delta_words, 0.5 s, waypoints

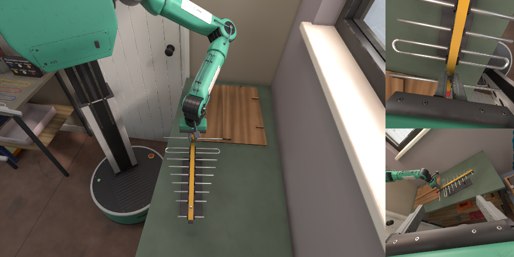R -475 437 354, 87 47 14, -8 41 -91, 110. L 5 770 601, 0 100 0, -100 0 3, 11. Base. Camera 908, 0 76 65, 100 -1 0

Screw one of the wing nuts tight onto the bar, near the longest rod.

R right 1 away 1 tipaway 0 L right 2 cw 6 open 30 B500500500
